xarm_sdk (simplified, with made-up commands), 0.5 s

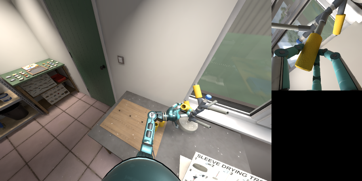R 559 -277 308, 65 -76 2, 73 61 -29, 29, tips 0 -48 154, 9 5 153, -8 5 153. Base. Head 8 43. Camera 112 12 851, 72 10 -68, 14 -99 0
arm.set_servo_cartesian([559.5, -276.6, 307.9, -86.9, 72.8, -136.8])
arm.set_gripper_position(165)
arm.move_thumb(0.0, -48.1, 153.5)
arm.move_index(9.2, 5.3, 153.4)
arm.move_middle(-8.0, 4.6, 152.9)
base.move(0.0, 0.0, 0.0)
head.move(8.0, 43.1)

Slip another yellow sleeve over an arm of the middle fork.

arm.set_servo_cartesian([576.9, -318.0, 269.1, -87.5, 72.8, -137.4])
arm.set_gripper_position(80)
arm.move_thumb(0.0, -30.4, 150.7)
arm.move_index(-2.4, -1.4, 146.6)
arm.move_middle(2.6, -1.3, 146.8)
head.move(8.1, 43.1)
